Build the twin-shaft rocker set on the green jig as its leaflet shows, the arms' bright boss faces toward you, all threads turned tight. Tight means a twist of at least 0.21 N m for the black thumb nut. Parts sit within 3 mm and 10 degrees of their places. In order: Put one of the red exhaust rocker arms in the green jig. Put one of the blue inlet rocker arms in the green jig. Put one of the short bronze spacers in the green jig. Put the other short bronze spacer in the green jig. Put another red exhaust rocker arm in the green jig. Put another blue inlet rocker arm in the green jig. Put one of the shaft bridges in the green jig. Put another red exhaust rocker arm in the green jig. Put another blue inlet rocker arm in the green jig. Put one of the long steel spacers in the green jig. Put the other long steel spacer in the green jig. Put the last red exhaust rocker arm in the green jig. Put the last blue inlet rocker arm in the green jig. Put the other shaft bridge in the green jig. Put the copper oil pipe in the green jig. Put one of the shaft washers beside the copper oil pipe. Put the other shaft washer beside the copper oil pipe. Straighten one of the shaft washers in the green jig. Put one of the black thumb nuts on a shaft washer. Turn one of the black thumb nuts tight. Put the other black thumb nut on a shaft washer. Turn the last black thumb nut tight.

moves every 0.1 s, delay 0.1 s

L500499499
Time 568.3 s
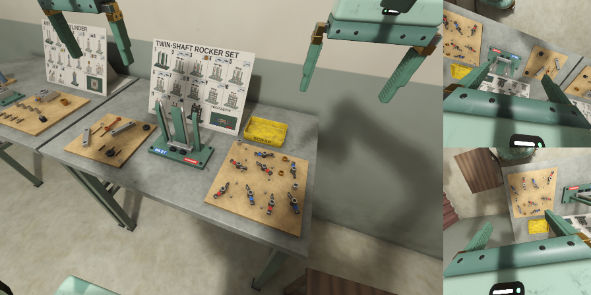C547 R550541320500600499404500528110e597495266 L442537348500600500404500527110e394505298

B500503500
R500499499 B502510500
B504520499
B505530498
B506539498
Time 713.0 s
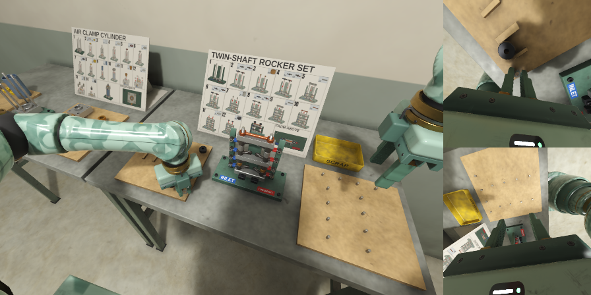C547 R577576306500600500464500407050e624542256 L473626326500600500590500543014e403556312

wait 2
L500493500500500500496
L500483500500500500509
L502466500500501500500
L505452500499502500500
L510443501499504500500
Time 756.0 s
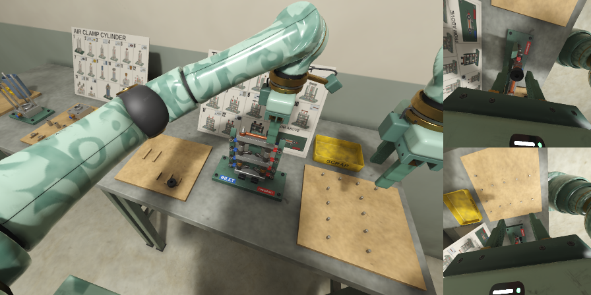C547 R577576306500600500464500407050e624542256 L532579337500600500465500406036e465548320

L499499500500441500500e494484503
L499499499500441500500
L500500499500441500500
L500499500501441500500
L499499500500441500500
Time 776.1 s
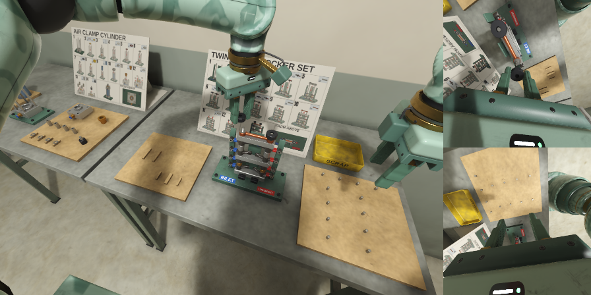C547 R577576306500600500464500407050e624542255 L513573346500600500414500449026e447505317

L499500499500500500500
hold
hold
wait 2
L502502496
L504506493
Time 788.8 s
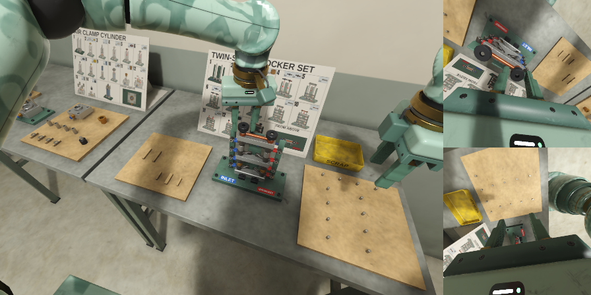C547 R577576306500600500464500407050e624542255 L515578343500600500400500498034e449507318

L499500499500466500500
L500500500500492500481
L501499499500523500500
L500499499500548499500
L500499499500558499500
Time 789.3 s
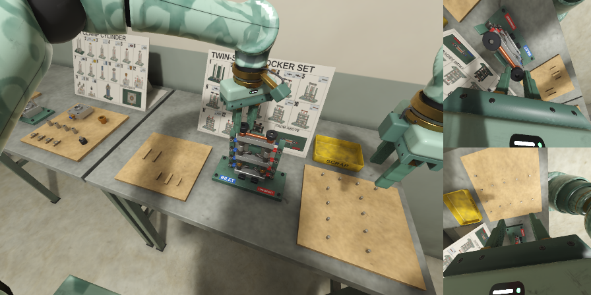C547 R577576306500600500464500407050e624542256 L515578344500600500408500462026e448508318

L500499499500560500500
L500499499500560500500
L500499499500559500500
L500499499500559500500
L500499499500559500500
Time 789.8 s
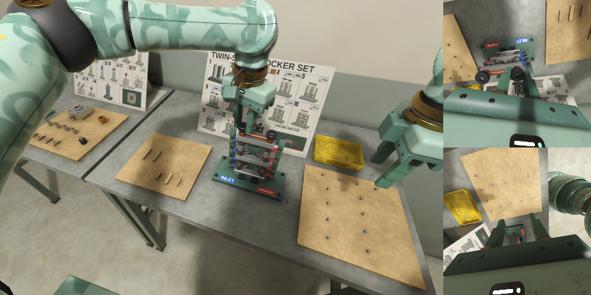C547 R577576306500600500464500407050e624542255 L514579343500600500425500566026e445519322

L500499499500559500500
L500499499500559500500
L500499499500559500500
L500499499499559500500
L500499499499559500500
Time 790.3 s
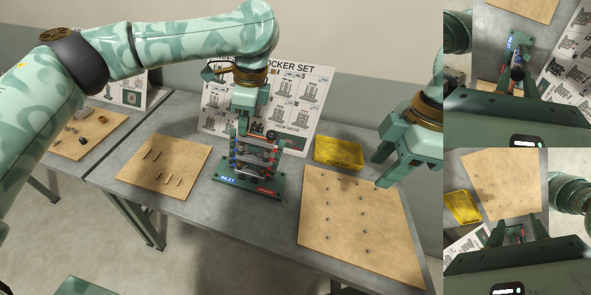C547 R577576306500600500464500407050e624542255 L514579343500600500537500593026e445530324

L500499499500559500500
L501499499500559500500e504522500
L501498500500559500500
L501498500500559500500
L501498500500559500500
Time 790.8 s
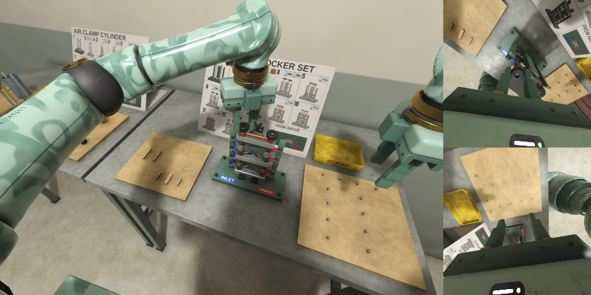C547 R577576306500600500464500407050e624542256 L514579343500600500600500507026e447540324

L501498500500559499500
L501498500500559499500e502507499
L501498500500559500500e501498500
L500499499500559500500e500499500
L500499499500559500500e500499500
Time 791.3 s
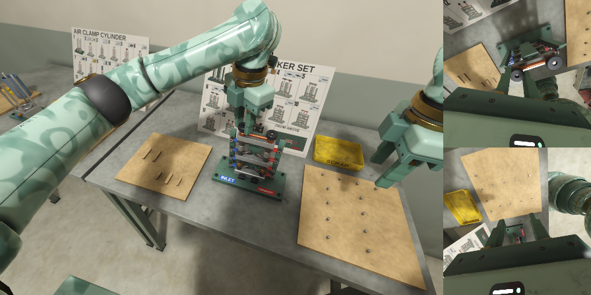C547 R577576306500600501464500407050e624542256 L515579343500600500550500413025e448546324

L500499499500559500500
L500498499500559500500
L500498500500555500500
L500498500500534500500
L500498500500512500500
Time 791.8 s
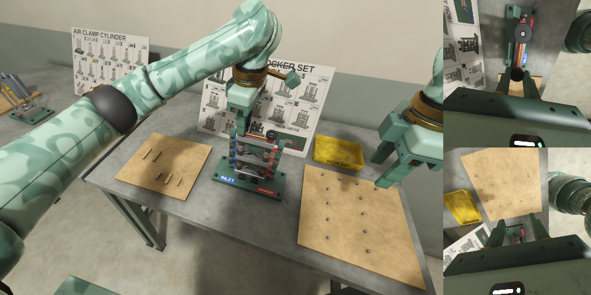C547 R577576306500600500464500407050e624542256 L514579343500600500450500413025e450551323

hold
hold
L500498500500475500510
L500498500500450500509
L500499499500441500500
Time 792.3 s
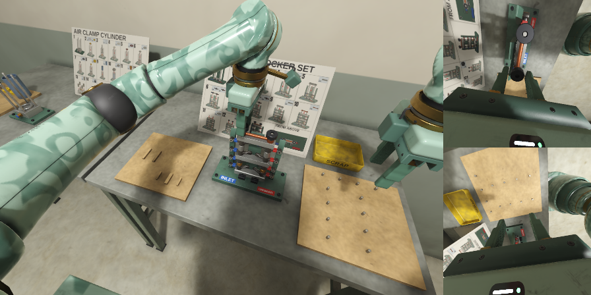C547 R577576306500600500464500407050e624542256 L515579343500600500469500405035e450550323

L500500499500441500500
L500500499500441499500
L499500500500441500500
L499499499500441500500
L500499499500441500500
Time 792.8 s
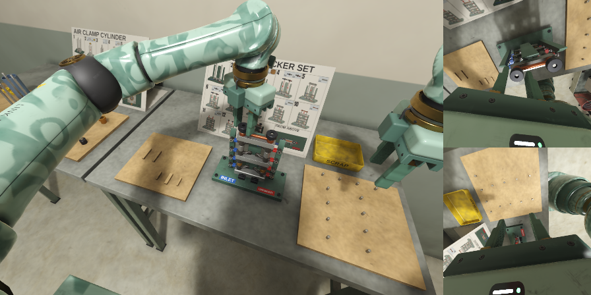C547 R577576306500600500464500407050e624542256 L515579343500600500572500431034e446539324

L500499499500442500500
L499499500500442500500
L499499500500441500500
L500499499500441500500
L500499499500441500500
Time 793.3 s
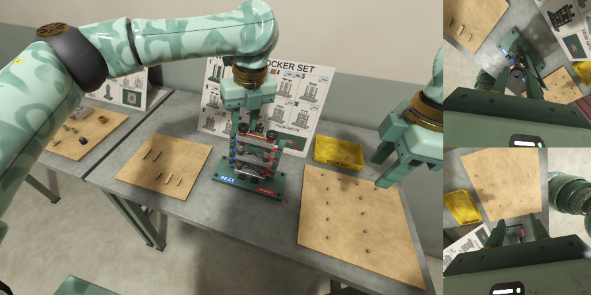C547 R577576306500600500464500407050e624542256 L515579343500600500594500535034e445528324

L500500499500441500500
L499500499500441500500
L499499499500441500500
L500499500500441500500
L500499500500441500500
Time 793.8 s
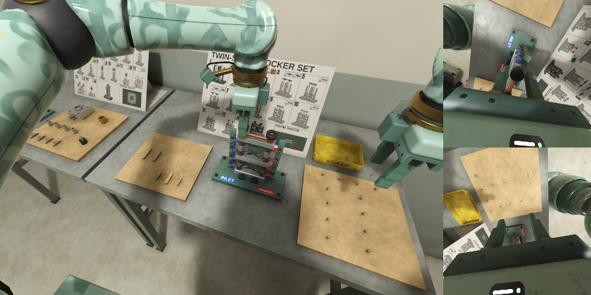C547 R577576306500600500464500407050e624542256 L515579343500600500509500600034e445518322

L500499500500441500500
L499499499500441500500
L499499499500441500500
L500499499500441500500e506488495
L500499500500442500500e504495498
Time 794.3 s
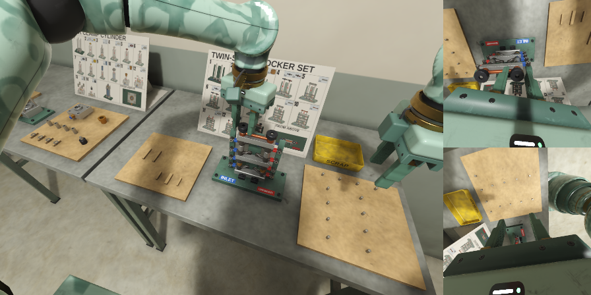C547 R577576306500600500464500407050e624542256 L515579343500600500414500552034e448508318

L500500500500441500500e502498499
L499500499500441500500e499502501
L499499499500445500500e498502501
L499499499500466500500
L500500499500492500480
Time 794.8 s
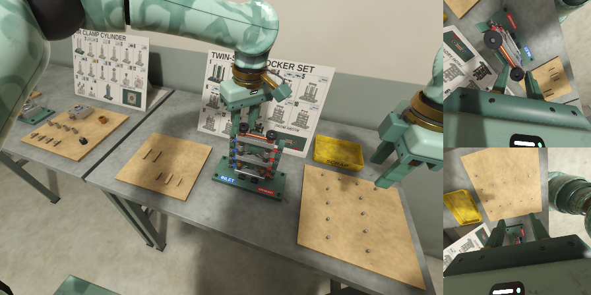C547 R577576306500600500464500407050e624542256 L515579343500600500410500457034e449507318

L500500499500523500500
L500500500500548500500
L500500500500558499500
L500500500500560499500
L500499499500560500500
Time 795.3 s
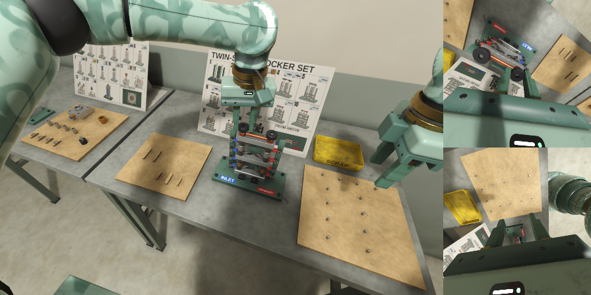C547 R577576306500600500464500407050e624542256 L515579343500600500400500504026e447513320

L500499499500559500500
L501499499500559500500
L501499499500559500500
L501499499500559500500
L501499499500559500500
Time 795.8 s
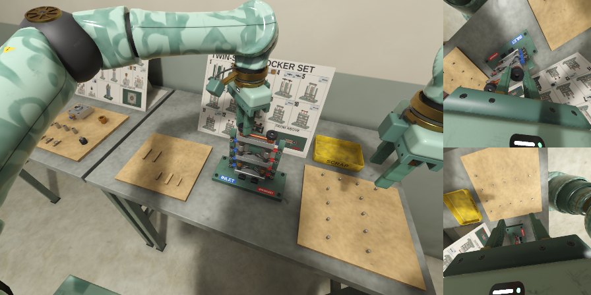C547 R577576306500600500464500407050e624542255 L515579343500600500471500596025e445524323

L501499499500559500500
L501499499500559500500
L501499499500559500500
L501499499500559500500
L501499499500559500500
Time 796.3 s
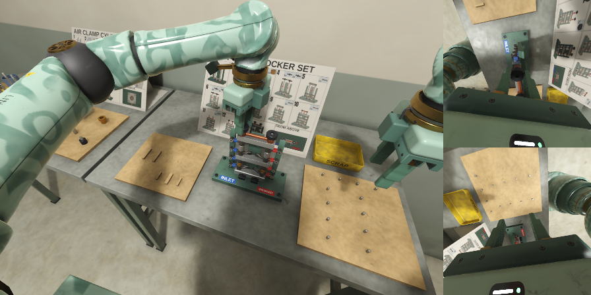C547 R577576306500600500464500407050e624542256 L515579343500600500574500568025e445534324

L501499499500559500500e506521500
L501499499500560500500
L501499499500560500500
L501499499500559500500
L501499499500559500500e504507499
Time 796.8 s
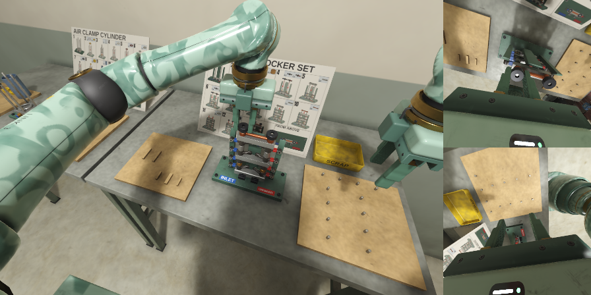C547 R577576306500600500464500407050e624542255 L514579343500600500596500473025e447544324

L501499499500559500500e502501500
L501499499500559500500e502500500
L501499499500559500500e502501500
L501499500500559500500e503501500
L501499500500559501500
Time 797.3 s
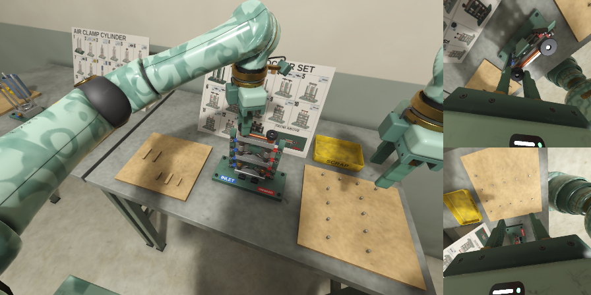C547 R577576306500600500464500407050e624542256 L514579343501600500507500400025e448547323

L501499500500555500500
L501499500500535500500
hold
hold
L501499500500500500500
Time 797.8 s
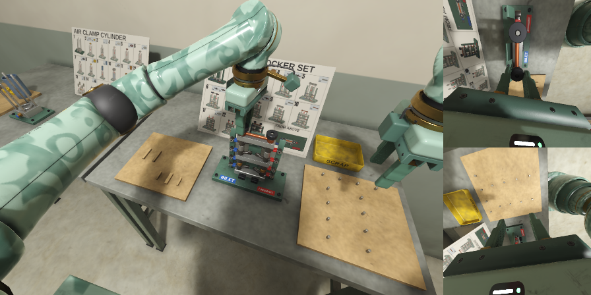C547 R577576306500600501464500407050e624542256 L514579343500600500446500416025e450551323

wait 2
L501499499500475500510
L501499499500450500509
L500499500500441500500
L499499500500441500500e493484502
L499499499501441500500
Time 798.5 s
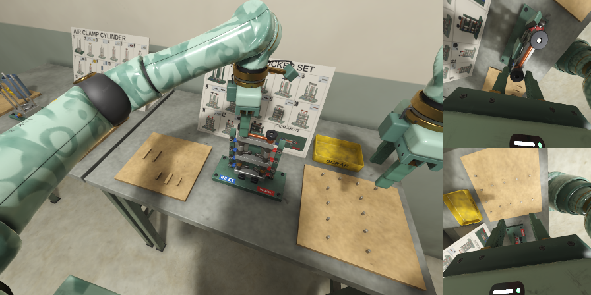C547 R577576306500600500464500407050e624542256 L515579343500600500502500400034e448545324

L500499499500441500500
L500499499500441500500
L500499499500441500500
L499499500500442500500
L499500500500442500500
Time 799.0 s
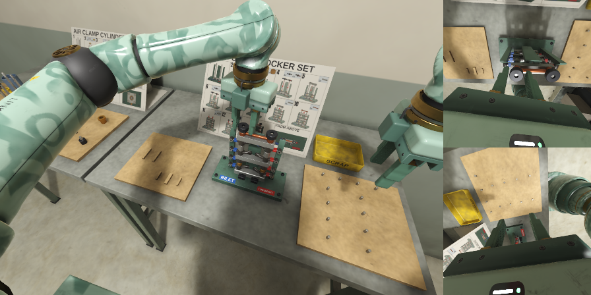C547 R577576306500600500464500407050e624542256 L515579343500600500591500458034e445534324

L500500499500441500500
L500499499500441500500
L500499499500441500500
L500499499500442500500
L499499499500442500500
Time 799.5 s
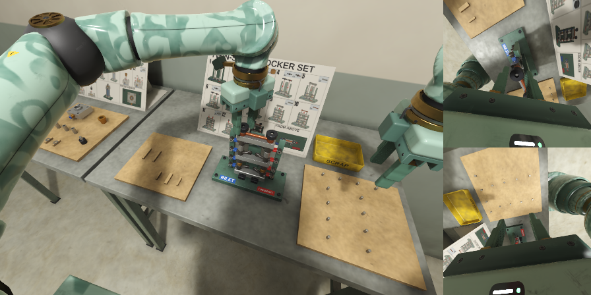C547 R577576306500600500464500407050e624542256 L515579343500600500577500563034e445524323

L499499500500441500500
L500499500500441500500
L500499499500441500500
L500500499500441501500
L499500499500441501500
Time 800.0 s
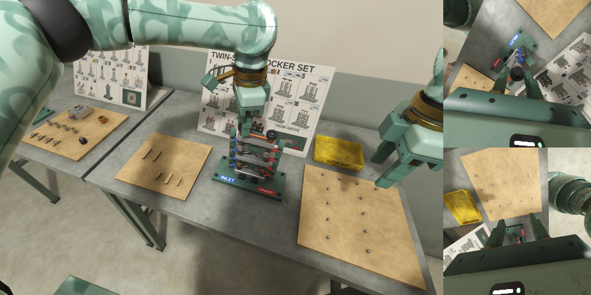C547 R577576306500600500464500407050e624542256 L515579343501600500477500597034e446514321

L499499500500441500500
L499499500500442500500e504488495
L500499500500442500500e503495498
L500499499500441500500e499500500
L500500499500441500500e499500500
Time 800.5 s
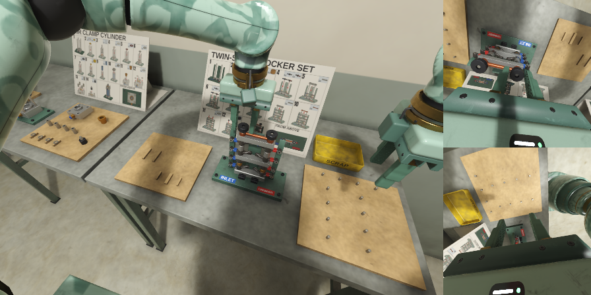C547 R577576306500600500464500407050e624542256 L515579344500600500403500522034e449507318

L500500499500445500500e500500500
L500499499501466500500
L499499499501492500481
L500499500500523500500
L500500500499547500500
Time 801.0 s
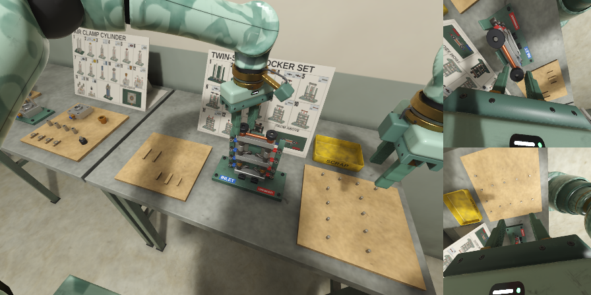C547 R577576306500600500464500407050e624542256 L515579343500600500413500451034e449507318

L500500500500556500500
L499500500500557500500
L500500499500557500500
L500499499500558499500
L501499499500558499500
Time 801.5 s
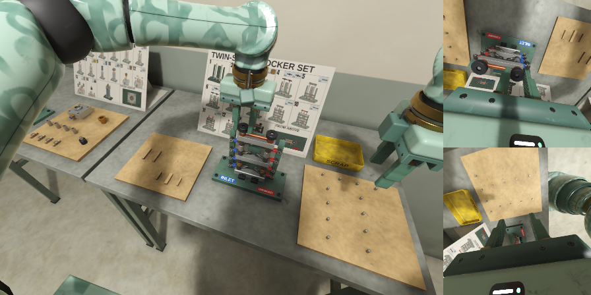C547 R577576306500600500464500407050e624542256 L514579343500600500411500546027e446517321

L501499499500558500500
L501499499500558500500
L501499499500557500500
L501499499500557500500
L501499499500558500500
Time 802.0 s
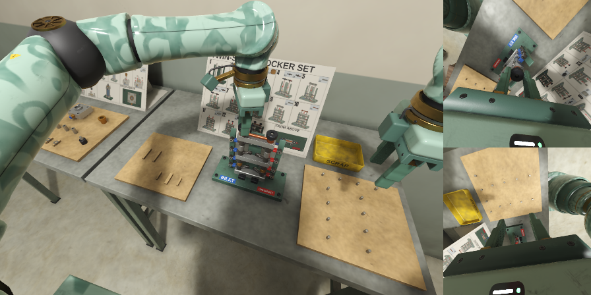C547 R577576306500600500464500407050e624542255 L515579343500600500490500600027e445527323

L501499499499558500500
L501499499499558500500
L501499499500558500500
L501499499500557500500
L501499499500557500500
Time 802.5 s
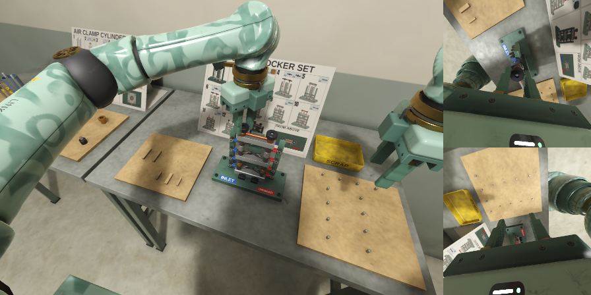C547 R577576306500600500464500407050e624542255 L514579343500600500589500545027e446537324

L501499499500558500500e507520499
L501499499500558500500
L501499499500558500500e505513498
L501499499500558500500e502505499
L501499499500558500500e501501500
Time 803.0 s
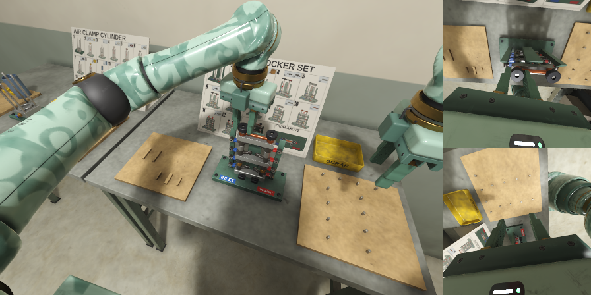C547 R577576306500600500464500407050e624542256 L514579343500600500581500441027e448546323

L501499499499558500500e501501500
L501499499499553500500e502502500
L501499499500533500500
L501499500500512500500
hold
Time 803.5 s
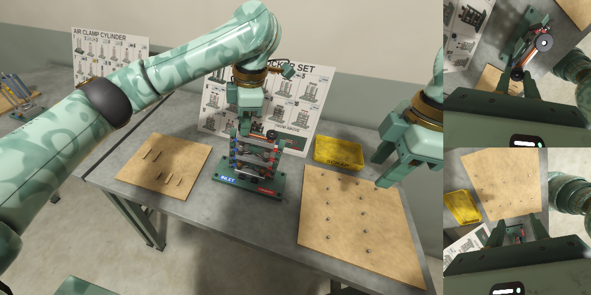C547 R577576306500600500464500407050e624542256 L514579343500600500501500400026e449547323

hold
hold
L501499499500512500500
L501498499500523500500
L501498499500517500500
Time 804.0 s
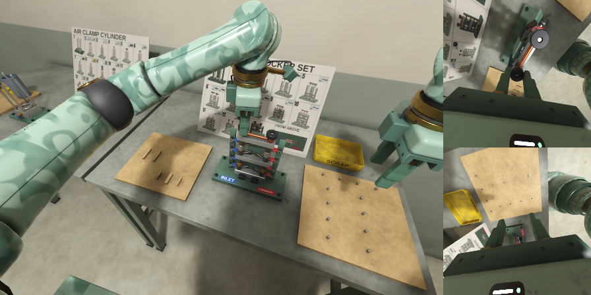C547 R577576306500600500464500407050e624542256 L514579343500600500486500401026e449548323

hold
hold
hold
hold
L501498499500478500510
L501499499500457499508
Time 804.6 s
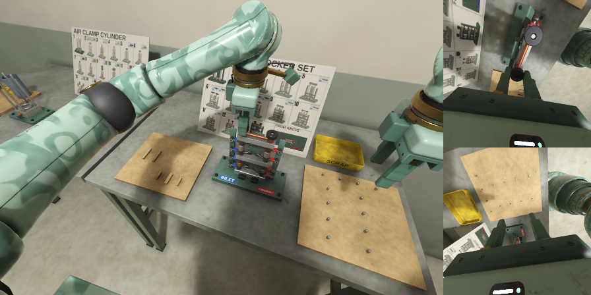C547 R577576306500600500464500407050e624542256 L514579343500600500480500402028e449549323

L500499500500449499500
L499499500500449500500
L499499499500449500500
L500500499500449500500
L500500499500449500500e497487500
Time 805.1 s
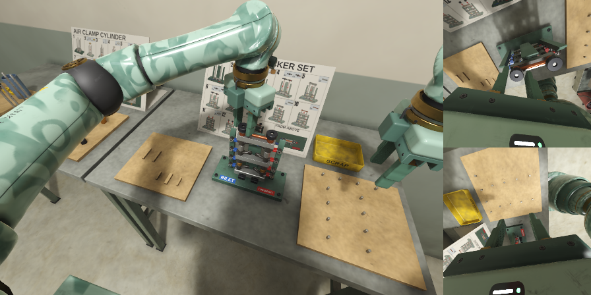C547 R577576306500600500464500407050e624542256 L515579343500600500561500421034e446540324

L499499499500449499500
L499499499500450499500
L500499500500450500500
L500499500500449500500
L500499500500452500500
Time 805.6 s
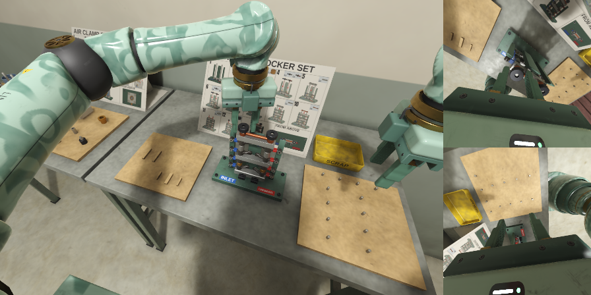C547 R577576306500600500464500407050e624542256 L515579343500600500599500515034e445532324

L499499499500471500500
L499499499500494500480
L500499500500522500500
L500500500500544500500
L500500500500554500500
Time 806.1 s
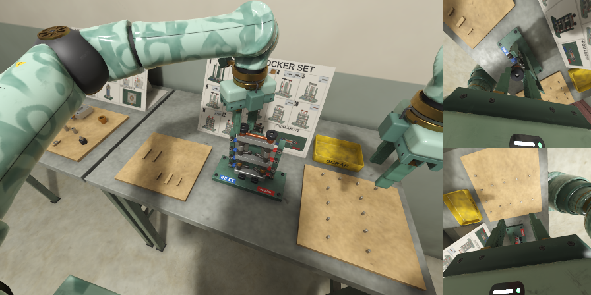C547 R577576306500600500464500407050e624542256 L515579343500600500596500527027e445529324

L500500500500556500500
L501499500500556500500
L501499500500556500500
L501499500500556500500
L501499500500556500500
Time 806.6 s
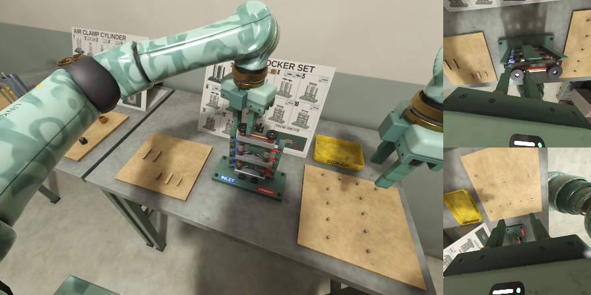C547 R577576306500600500464500407050e624542256 L514579343500600500572500430027e446539324

L501499500500555500500
L501499500500552500500
L501499500500533500500
hold
hold
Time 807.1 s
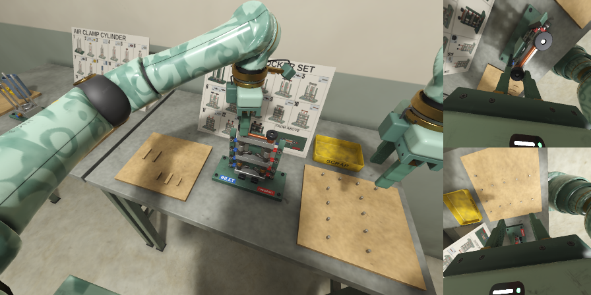C547 R577576306500600501464500407050e624542256 L514579343500600500499500400027e448546324

hold
L501499499500513500500e503507499
L501499499500523500500
L501499499500517499500
hold
